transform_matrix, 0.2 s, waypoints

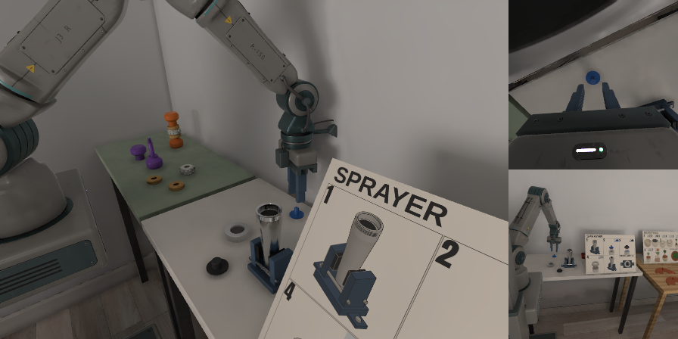R 582 -193 65, 0 1 -100, -31 -95 -1, 34. Base. Camera 176 -656 411, 49 77 -42, 83 -56 -6
matrix: 0.951 -0.310 0.000 0.582 -0.310 -0.951 0.010 -0.193 -0.003 -0.010 -1.000 0.065; gripper: 0.034
base: 0.000 0.000 0.000

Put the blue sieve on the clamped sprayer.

matrix: 0.951 -0.310 -0.001 0.582 -0.310 -0.951 0.011 -0.193 -0.004 -0.010 -1.000 0.061
